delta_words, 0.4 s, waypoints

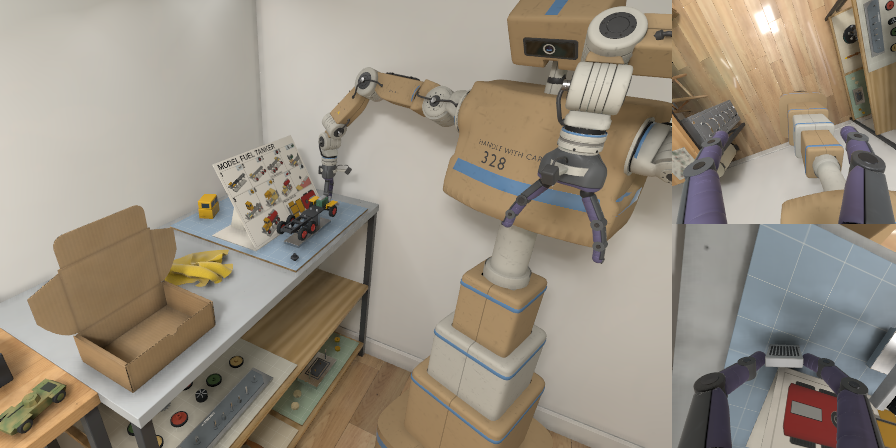R -9 647 1462, 0 100 0, -18 0 -98, 40, tips 0 -28 146, 0 28 147. L 367 312 581, 0 100 0, -66 0 75, 126, tips 0 75 146, 0 -74 147. Base. Camera 690, 1 46 89, 100 -3 0

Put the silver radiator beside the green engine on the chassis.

R right 0 close 18t500515495i500479493 L right 0 B500500500
